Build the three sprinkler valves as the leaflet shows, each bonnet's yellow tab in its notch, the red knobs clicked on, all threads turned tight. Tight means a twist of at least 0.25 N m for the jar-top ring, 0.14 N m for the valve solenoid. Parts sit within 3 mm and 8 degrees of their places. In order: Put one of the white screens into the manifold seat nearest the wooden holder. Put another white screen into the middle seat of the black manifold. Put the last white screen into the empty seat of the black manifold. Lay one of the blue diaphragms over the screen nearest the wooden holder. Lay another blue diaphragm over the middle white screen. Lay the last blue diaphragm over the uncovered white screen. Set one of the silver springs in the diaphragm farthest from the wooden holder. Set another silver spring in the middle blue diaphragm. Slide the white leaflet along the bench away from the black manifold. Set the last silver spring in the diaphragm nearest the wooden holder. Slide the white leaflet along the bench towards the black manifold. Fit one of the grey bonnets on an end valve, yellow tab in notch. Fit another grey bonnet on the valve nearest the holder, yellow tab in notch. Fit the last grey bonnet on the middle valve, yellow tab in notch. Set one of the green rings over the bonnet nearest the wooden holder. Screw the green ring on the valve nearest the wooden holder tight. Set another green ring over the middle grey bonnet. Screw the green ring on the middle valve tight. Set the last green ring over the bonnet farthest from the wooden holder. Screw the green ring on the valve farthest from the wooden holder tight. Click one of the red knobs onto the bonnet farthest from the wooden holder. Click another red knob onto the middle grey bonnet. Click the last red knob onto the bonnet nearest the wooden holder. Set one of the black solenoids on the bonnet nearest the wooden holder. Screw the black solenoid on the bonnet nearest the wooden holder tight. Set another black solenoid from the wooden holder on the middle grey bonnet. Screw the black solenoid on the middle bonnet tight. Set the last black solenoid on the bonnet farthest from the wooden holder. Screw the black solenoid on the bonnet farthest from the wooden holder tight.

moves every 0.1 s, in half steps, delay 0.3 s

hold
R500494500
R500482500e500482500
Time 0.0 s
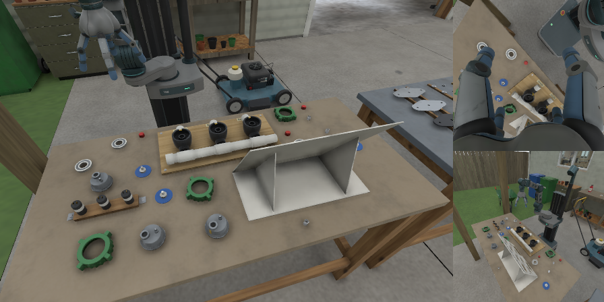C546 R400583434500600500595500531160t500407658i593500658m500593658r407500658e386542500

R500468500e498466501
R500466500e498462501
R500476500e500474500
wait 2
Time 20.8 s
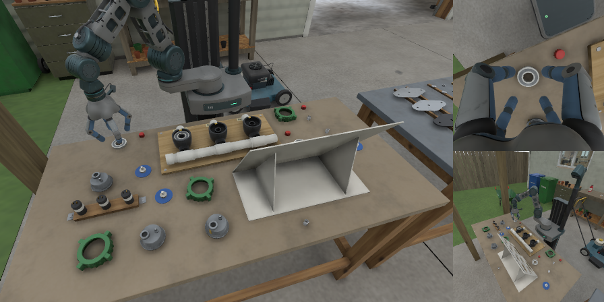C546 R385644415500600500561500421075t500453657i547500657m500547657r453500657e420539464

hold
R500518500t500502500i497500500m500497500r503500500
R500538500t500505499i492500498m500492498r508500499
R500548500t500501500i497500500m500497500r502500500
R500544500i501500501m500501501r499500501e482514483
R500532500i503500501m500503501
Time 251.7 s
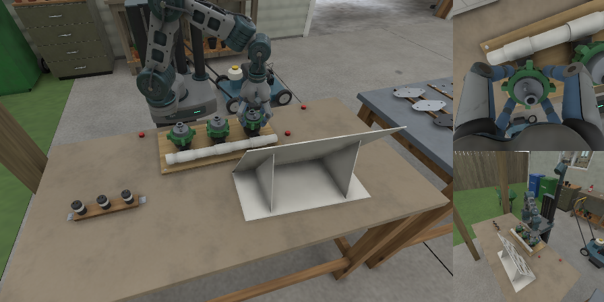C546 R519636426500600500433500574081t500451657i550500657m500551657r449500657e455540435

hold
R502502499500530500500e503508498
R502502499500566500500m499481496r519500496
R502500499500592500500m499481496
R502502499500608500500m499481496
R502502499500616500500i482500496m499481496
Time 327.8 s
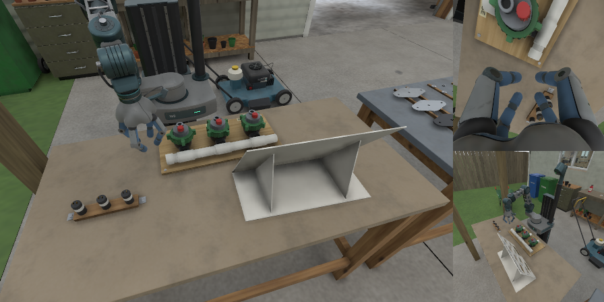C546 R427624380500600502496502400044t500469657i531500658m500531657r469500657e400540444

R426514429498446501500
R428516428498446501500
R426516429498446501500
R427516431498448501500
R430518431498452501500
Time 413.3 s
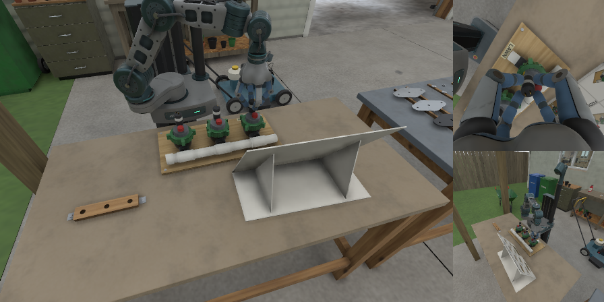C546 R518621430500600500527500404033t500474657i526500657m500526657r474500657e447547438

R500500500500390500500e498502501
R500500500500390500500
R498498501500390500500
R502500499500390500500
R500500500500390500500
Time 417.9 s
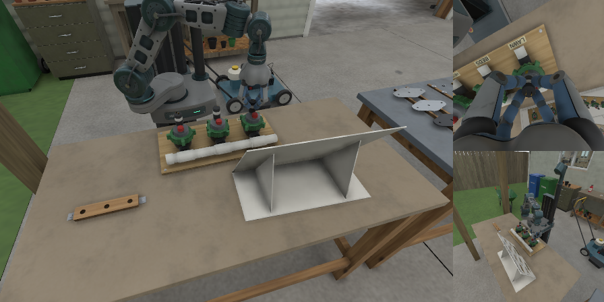C546 R518622430499600500548500413021t500480656i520500656m500521656r480500656e448547438

R502498499502610499500
R502498499501594497500e497508502
R500498500500570500500
R500496500500540500500
Rt500509496m501484492
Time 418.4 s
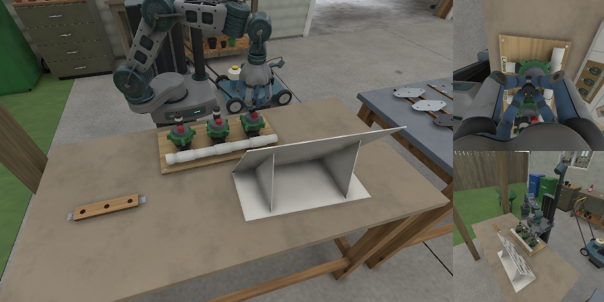C546 R518622430500600500450500413021t500480656i520500656m500521656r480500656e448547439

hold
Rt500507497i487499494m501487494r512499495
Rt500505498i490499495m501490495r509499496
Rm501490495
Rm501490495
R500494500m501490495
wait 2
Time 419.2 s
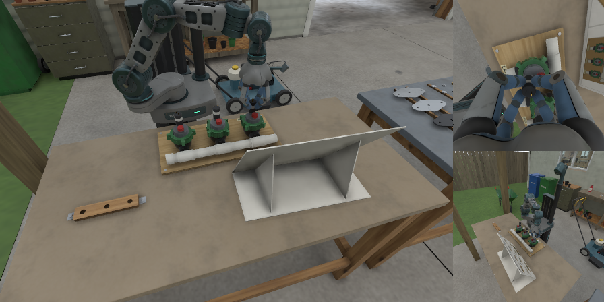C546 R518622430500600500430500428022t500480657i521500656m500521657r480500657e447548439

Rt500503499i495500498m500495498r505500498
R502494499500494500500t500500499i501500500m500499500r501500500
R500494500500478500500t500498500i502500500m500502500r498500500
R500496500500460500500t500496500i504500500m500504500r496500500
R500500500500434500500r497500499
R500502500500414500500m500502500
R500502500500400500500t500498500i502500500m500502500r498500500
R498500501500394500500t500498500
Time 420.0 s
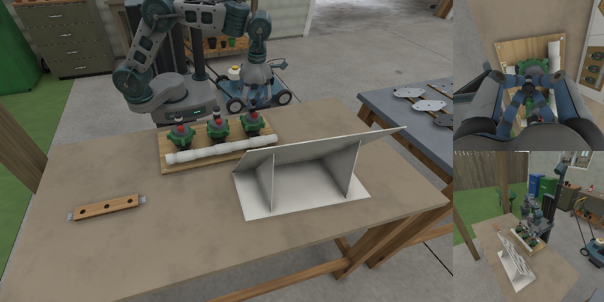C546 R518621430500600500443500418027t500477657i523500657m500523657r477500657e447548439

R498500501500392500500i502500501r498500501e497502502
R500500500500392500500t500498501
R500500500498390501500
R500500500498390501500m500501500
R500500500500392500500
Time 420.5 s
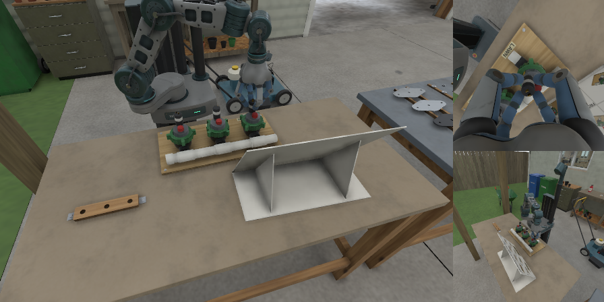C546 R519621430500600500530500405034t500474657i526500657m500527657r474500657e447547438

R500500500500392500500
R500500500500392500500
R500500500500392500500e500502500
R500500500500392500500
R498500501498390501500
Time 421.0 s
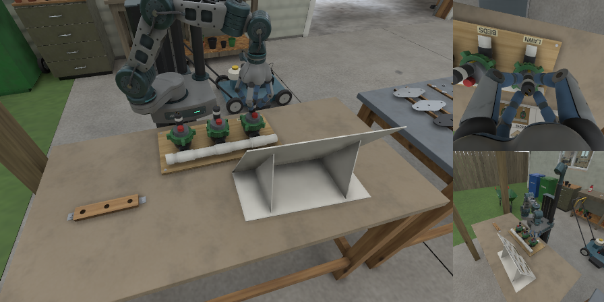C546 R518621430501600500597499476036t500472658i527500658m500527657r473500657e447545438

R500500500498390501500
R500500500500392500500
R500500500500392500500
R500500500500392500500
R500500500500392500500e498502501
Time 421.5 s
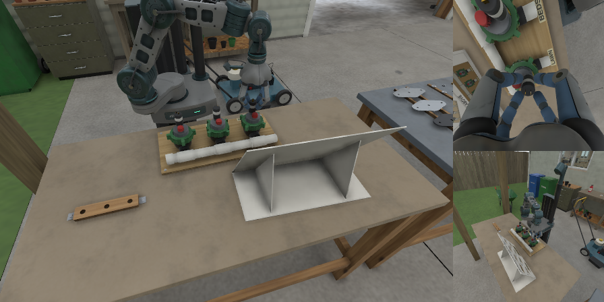C546 R518621430500600500571500570036t500472658i527500658m500528657r473500657e448545437

R500498500500392500500
R498498501500396500500
R500500500500404500500
R499502498500422500500
R500500500499444498500
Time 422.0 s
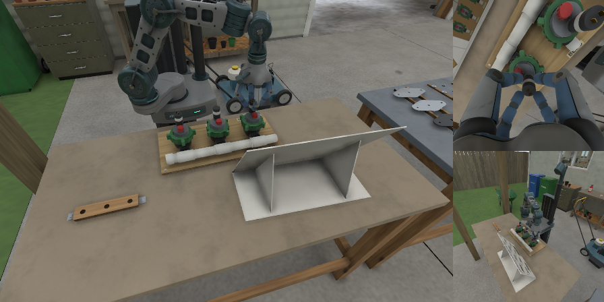C546 R518621430500600501478499598036t500472658i527500658m500528657r473500657e448544437

R501498502499470498500
hold
hold
hold
hold
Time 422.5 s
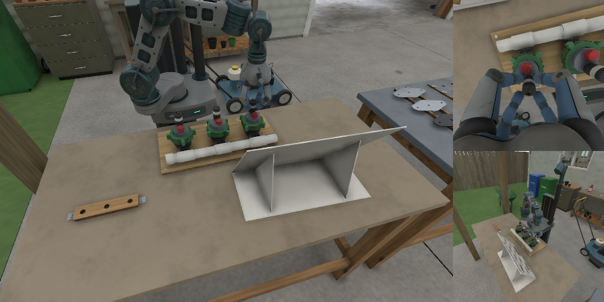C546 R518621430500600500425500566036t500472658i527500658m500528657r473500657e448543437

hold
R499504498
hold
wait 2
Rt500512500i488500500m500489501r511500500
R500500500500502500500
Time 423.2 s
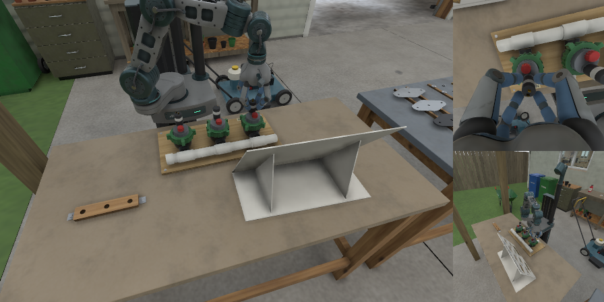C546 R518622430500600500425500566036t500472658i527500658m500528657r473500657e448543437

R500500500500506500500t500503499i498500499m500494500r505500500
R500500500500512500500t500504497i493500496m500494496r506500496
R500502500500530500500t500509494i486500492m500488492r513500492
R500500500500556500500m500488493r513500493
R500498500500584500500i486500493m500488494r513500494e499508503
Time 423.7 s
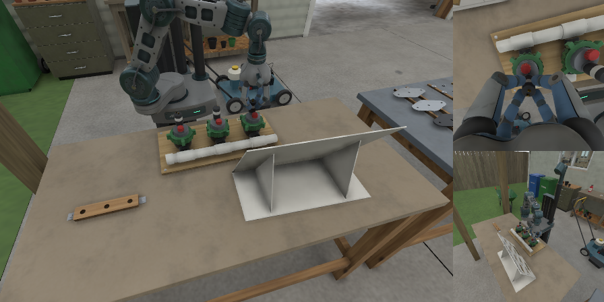C546 R518622430500600500427500568024t500479658i522500658m500522659r479500659e448543437

R500498500500604500500t500509496i484500493m500486493r514500493
R500498500500612500500t500510495i483500491m500484492r516500492
R501498502500614500500t500511495i482500491r517500491
R501498502500614500500
R501498502500614500500
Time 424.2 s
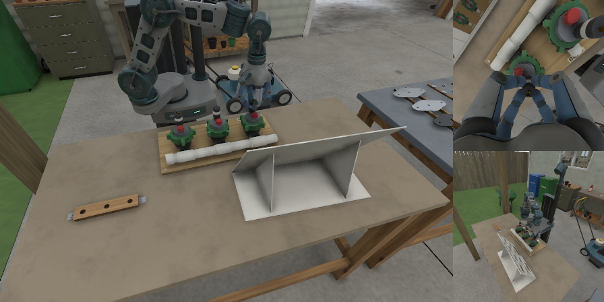C546 R518622429500600500488500599022t500480657i520500657m500521657r480500657e448544437

R501498502500614500500e499508503
R501498502500614500500
R501498502500614500500
R501498502500614500500
R501498502499614498500
